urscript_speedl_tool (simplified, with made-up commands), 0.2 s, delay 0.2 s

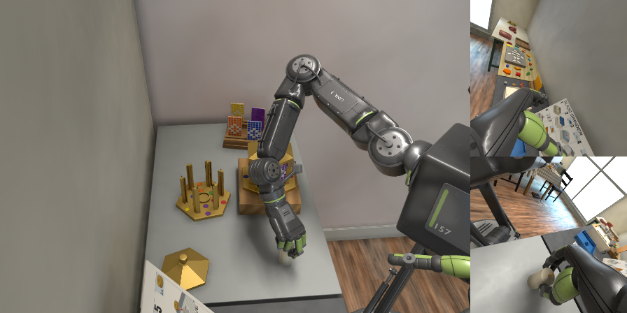R 141 914 701, -4 100 -3, 60 0 -80, 28, tips 15 24 124, 24 67 126, 6 67 125, -10 41 62, -21 40 56. L 227 508 301, -92 38 7, 1 -16 99, 96, tips 15 12 123, 21 -106 124, 4 -106 125, -13 -107 122, -28 -104 102. Base. Camera 985, 0 65 76, 100 0 0

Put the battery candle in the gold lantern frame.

right: speedl(in_tool([-0.039, -0.150, -0.162, 0.06, -0.03, 0.65]), a=5)
right: rq_move(220)
right: set_thumb([0.000, 0.000, 0.000])
right: set_index([0.000, 0.000, 0.000])
right: set_middle([0.000, 0.000, 0.000])
right: set_ring([0.000, 0.000, 0.000])
right: set_little([-0.003, -0.001, -0.007])
left: speedl(in_tool([0.000, 0.000, 0.000, 0.00, 0.00, 0.00]), a=5)
left: rq_move(0)
left: set_thumb([0.000, 0.000, 0.000])
left: set_index([0.000, 0.000, 0.000])
left: set_middle([0.000, 0.000, 0.000])
left: set_ring([0.000, 0.000, 0.000])
left: set_little([0.000, 0.000, 0.000])
set_base([0.000, 0.000, 0.00])
